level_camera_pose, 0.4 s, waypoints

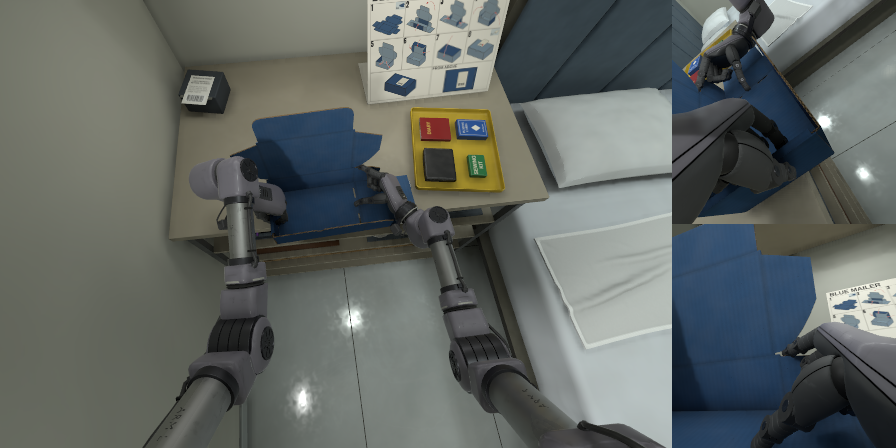R 66 733 402, -82 46 34, 4 -55 83, 65, tips 16 -5 125, 26 107 124, 5 44 74, -11 40 66, -27 37 60. L -172 722 292, -16 99 -2, -98 -16 -15, 0, tips 15 -43 124, 22 -60 123, 5 -45 61, -12 -43 56, -28 -40 51. Base. Head -9 69. Camera 1576, 0 93 36, 100 0 0
R516683351418546534504445583065t500500500i500500500m500500500r500500500l500500500 L457681323484599498402484485000t500500500i500500500m500500500r500500500l500500500 B500500500 E500500

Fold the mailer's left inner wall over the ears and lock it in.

R516684350418546535503442581076t484490494i501508496 L458681322485599497402485484000t500501500i500499501m500500499 E501500
